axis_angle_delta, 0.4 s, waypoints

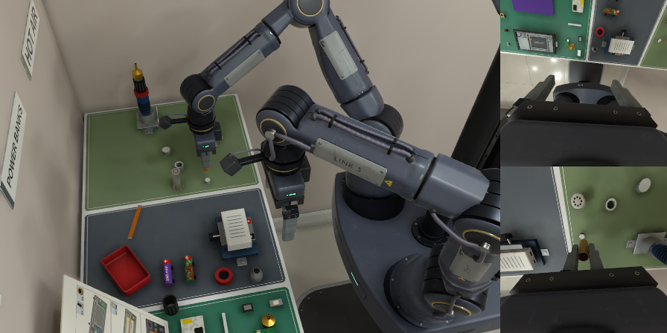R 466 -310 89, 0 0 -100, 0 -100 0, 19. L 373 56 335, 0 0 -100, 0 -100 0, 110. Base. Camera 538 574 1059, -14 -65 -75, -98 21 0

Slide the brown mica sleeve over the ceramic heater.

right position: -2.3 -11.1 10.7; rotation: 0.12 0.99 0.00 0.2; gripper: 1.6
base: 0.0 0.0 0.0
